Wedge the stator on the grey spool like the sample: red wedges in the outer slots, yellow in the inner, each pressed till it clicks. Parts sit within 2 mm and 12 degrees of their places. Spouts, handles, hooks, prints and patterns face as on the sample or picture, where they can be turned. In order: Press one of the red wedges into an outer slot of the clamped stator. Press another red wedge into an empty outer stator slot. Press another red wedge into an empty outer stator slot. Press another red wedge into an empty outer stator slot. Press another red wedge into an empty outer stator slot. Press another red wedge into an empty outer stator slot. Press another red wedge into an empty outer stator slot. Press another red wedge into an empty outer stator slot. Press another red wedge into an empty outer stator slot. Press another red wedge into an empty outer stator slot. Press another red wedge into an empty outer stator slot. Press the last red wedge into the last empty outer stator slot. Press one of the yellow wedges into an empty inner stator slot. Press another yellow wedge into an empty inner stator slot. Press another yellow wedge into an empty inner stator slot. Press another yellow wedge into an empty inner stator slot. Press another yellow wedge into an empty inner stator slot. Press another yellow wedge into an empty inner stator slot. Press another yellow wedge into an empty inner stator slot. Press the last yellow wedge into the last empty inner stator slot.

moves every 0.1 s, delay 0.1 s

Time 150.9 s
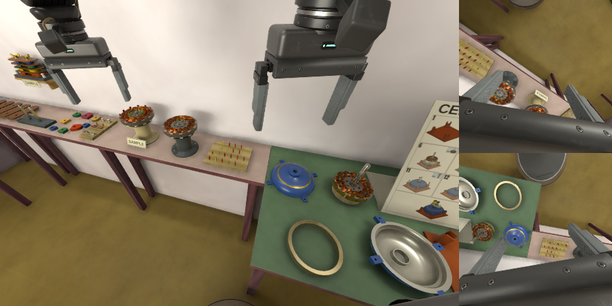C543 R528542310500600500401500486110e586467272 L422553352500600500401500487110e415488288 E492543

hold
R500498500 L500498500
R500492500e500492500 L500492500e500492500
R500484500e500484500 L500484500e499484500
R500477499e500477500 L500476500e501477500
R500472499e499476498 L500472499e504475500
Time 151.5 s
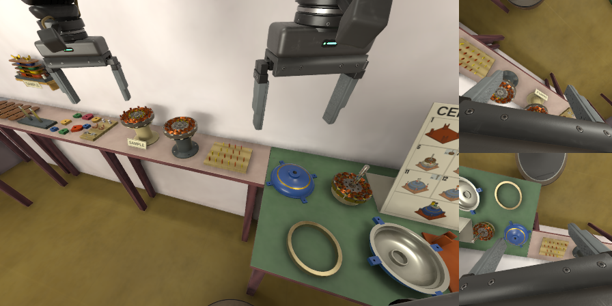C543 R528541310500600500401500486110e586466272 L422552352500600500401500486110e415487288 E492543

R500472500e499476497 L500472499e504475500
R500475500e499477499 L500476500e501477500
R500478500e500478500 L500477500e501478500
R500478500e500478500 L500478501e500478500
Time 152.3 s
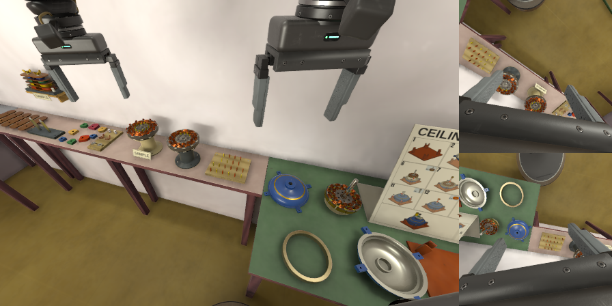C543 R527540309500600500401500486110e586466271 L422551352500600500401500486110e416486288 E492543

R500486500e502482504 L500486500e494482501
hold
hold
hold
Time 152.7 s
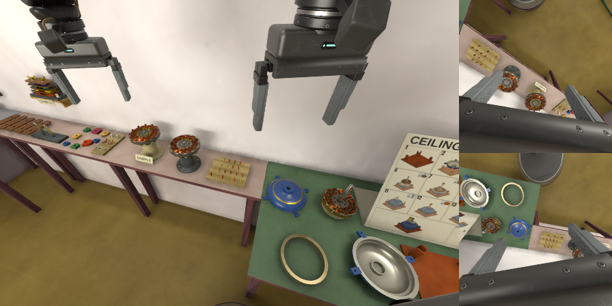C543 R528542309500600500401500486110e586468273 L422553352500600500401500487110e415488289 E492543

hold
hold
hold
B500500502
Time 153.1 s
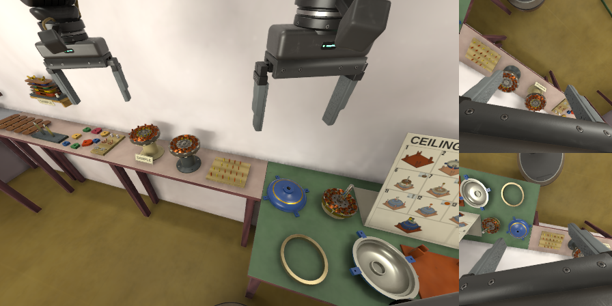C543 R528542309500600500401500486110e586467273 L422553352500600500401500486110e415488288 E492543

B500500507
R500500501 B500500515
B500500522
L498500499 B500500529
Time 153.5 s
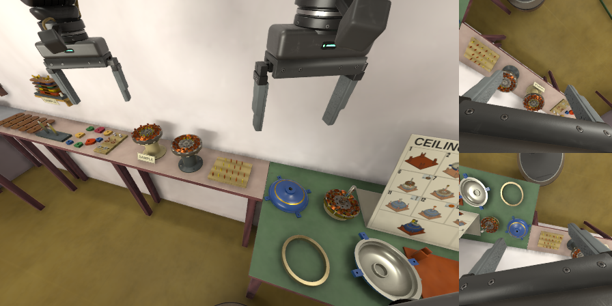C543 R528542310500600500401500486110e586467273 L422553352500600500401500486110e415488288 E492543

B500500535
B500500541
R499500499 B500500547
B500500553
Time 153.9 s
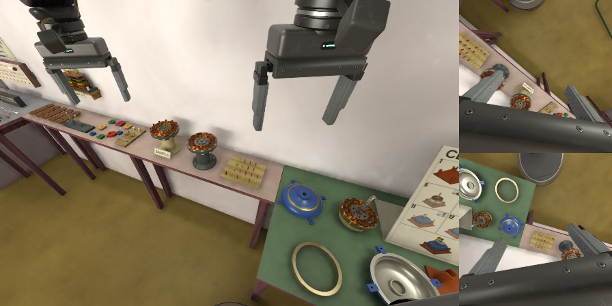C543 R528542310500600500401500486110e585467274 L422553352500600500401500486110e413488287 E492543

L499500499 B500500558
R499499500 B500500563
B500500568
B500500572
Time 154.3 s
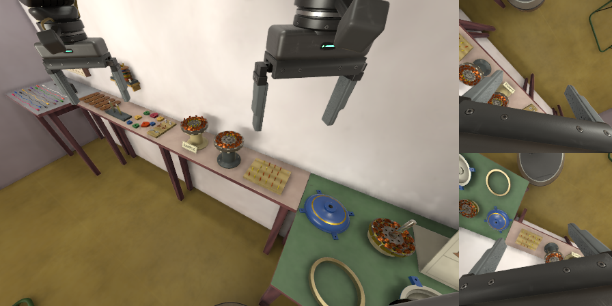C543 R527542310500600500401500486110e584467275 L422553352500600500401500486110e412488286 E492543

B500500575
B500500578
R499500499 B500500579
B500500583
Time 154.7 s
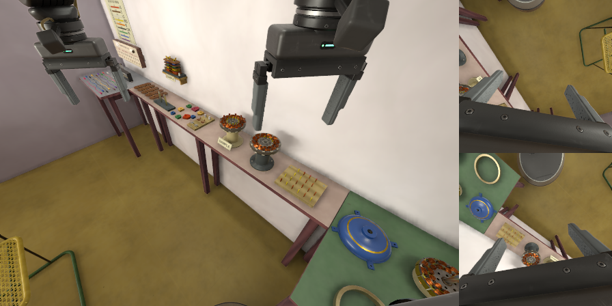C543 R527542310500600500401500486110e584467275 L422553352500600500401500486110e412488285 E492543

L499499499 B500500584
B500500584
B500500585
B500500586
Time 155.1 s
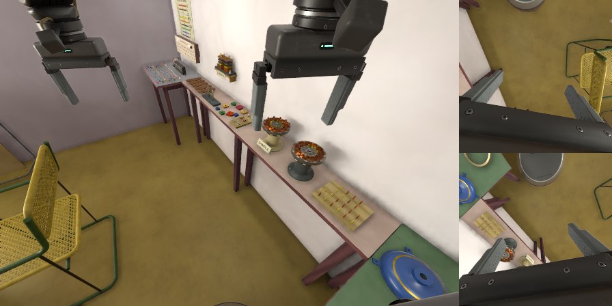C543 R527542310500600500401500486110e584467275 L422553352500600500401500486110e412488285 E492543

B500500583
B500500583
B500500582
B500500579
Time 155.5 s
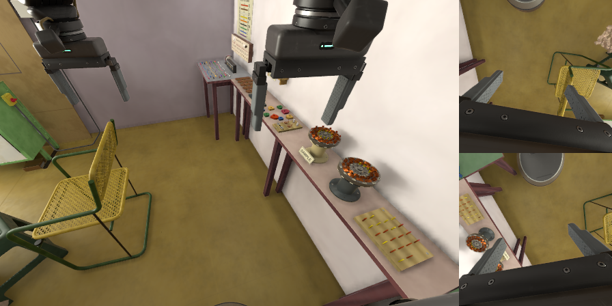C543 R527542310500600500401500486110e584467275 L422553352500600500401500486110e412488285 E492543

B500500574
B500500572
L501500500 B500500567
B500500563
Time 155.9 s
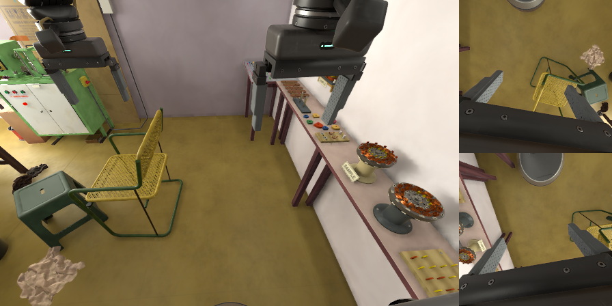C543 R527542310500600500401500486110e585467275 L422553352500600500401500486110e413488286 E492543

L501500500 B500500557
B500500552
B500500547
B500500541
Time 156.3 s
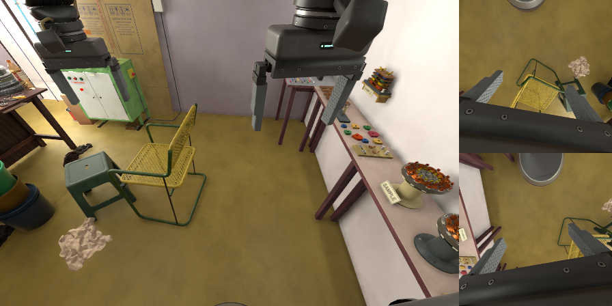C543 R527542310500600500401500486110e585467274 L422553352500600500401500487110e413488287 E492543

L501499500 B500500533
R502500500 B500500527
L502500500 B500500520
B500500514
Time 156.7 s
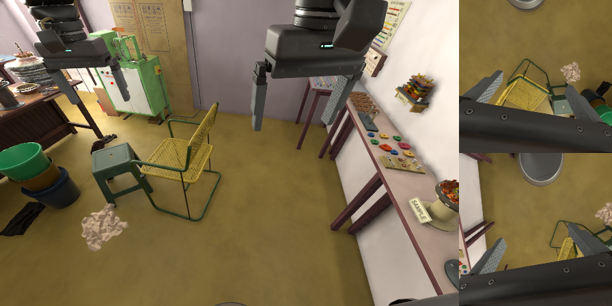C543 R527542310500600500401500486110e586467273 L422553352500600500401500486110e415488288 E492543

L502500501 B500500507
B501500500
L501500500 B504500492
R501500500 B508500483
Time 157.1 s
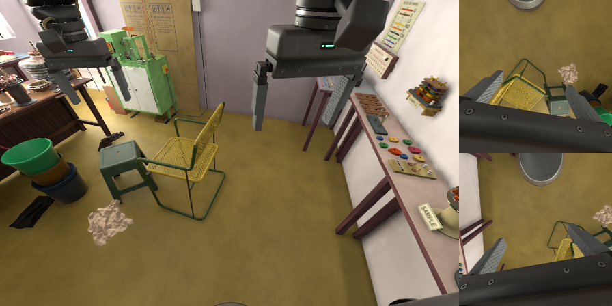C543 R527542310500600500401500486110e587467273 L422553352500600500401500486110e416488290 E492543

B511500474
R502500502 B515500466
L502500502 B519499459
B522499452
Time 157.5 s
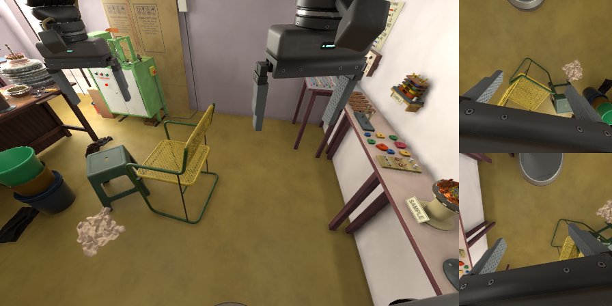C543 R528541310500600500401500486110e587467273 L422553352500600500401500486110e415488289 E492543

B525499446
L501500501 B528499441
L501500501 B530498434
B532498428
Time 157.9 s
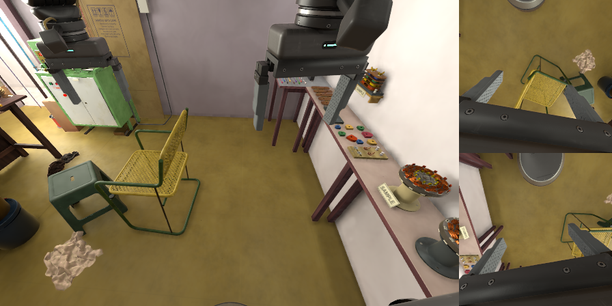C543 R528541310500600500401500486110e588467272 L423553352500600500401500486110e417488293 E492543

R502501500 B535497424
B536497423
R502500500 B537497421
B538497419
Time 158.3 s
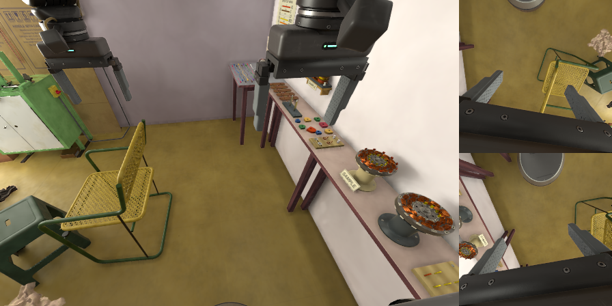C543 R528542309500600500401500486110e587467272 L423553352500600500401500487110e416488289 E492543

B538497419
B538497417
B537497419
L502499500 B537497420
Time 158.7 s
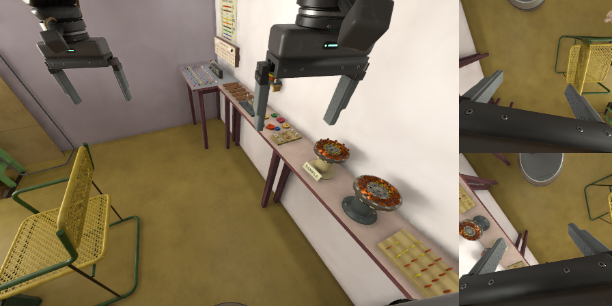C543 R528542309500600500401500486110e588467272 L423553352500600500401500486110e418488293 E492543

B536497423
B535497426
L500500499 B532497431
B530498436
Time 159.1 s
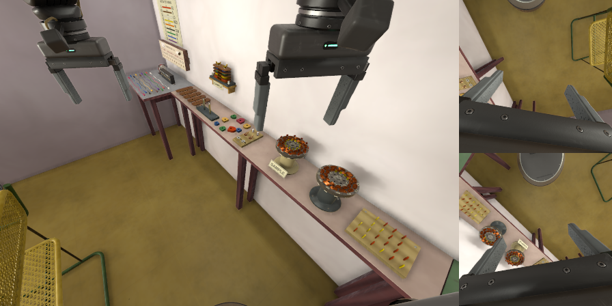C543 R528542309500600500401500486110e588467271 L423553352500600500401500486110e418488292 E492543

B528498441
B525498446
B522498453
L500499498 B519499461
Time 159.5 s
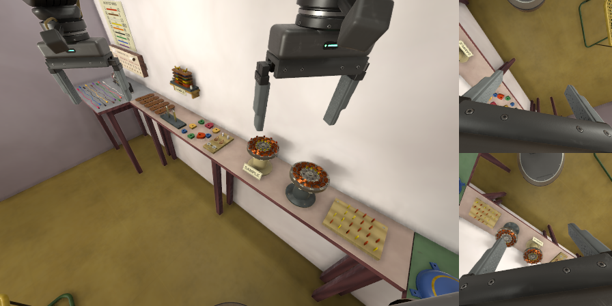C543 R528542309500600500401500486110e587467272 L423553352500600500401500487110e417488291 E492543

R499500499 L499499498 B515499468
B511499475
B508499481
R499499498 L498499497 B504499490
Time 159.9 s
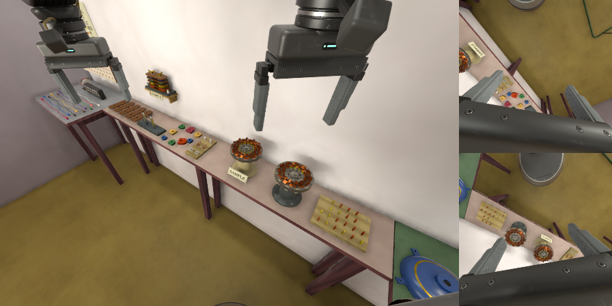C543 R528542310500600500401500486110e586467272 L423553352500600500401500486110e415488288 E492543

hold
hold
L500500499
hold
